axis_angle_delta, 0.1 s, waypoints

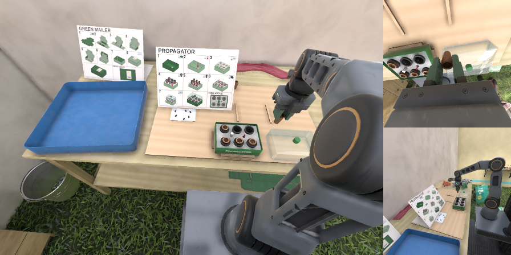R 402 -122 124, 0 -1 -100, -1 -100 1, 24. Base. Camera 13 171 553, 59 3 -81, 6 -100 0

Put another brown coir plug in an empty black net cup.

position: -1.6 6.4 -0.1; rotation: 0.54 0.06 0.84 0.9; gripper: 2.3
